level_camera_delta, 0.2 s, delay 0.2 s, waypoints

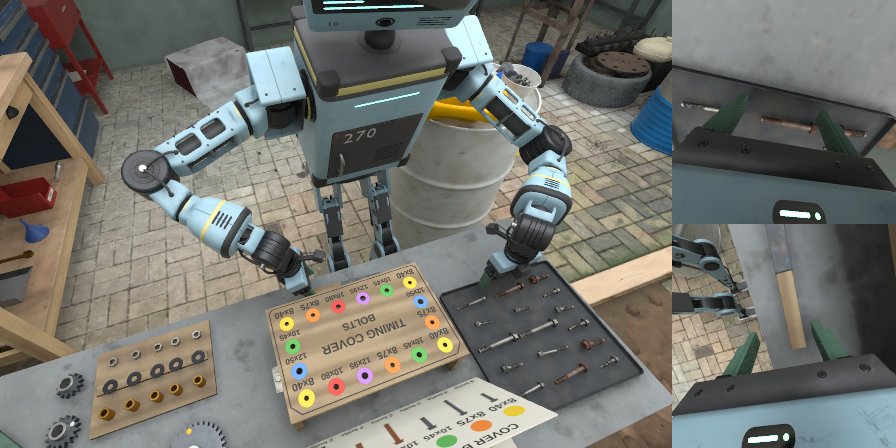R -84 805 459, 37 92 10, 26 0 -96, 72. L 430 805 468, 1 100 1, 95 -1 31, 96. Base. Camera 838, -2 77 64, 100 2 0

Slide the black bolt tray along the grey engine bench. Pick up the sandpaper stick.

R501512500499499501500 L501511500500500501500 B500500500
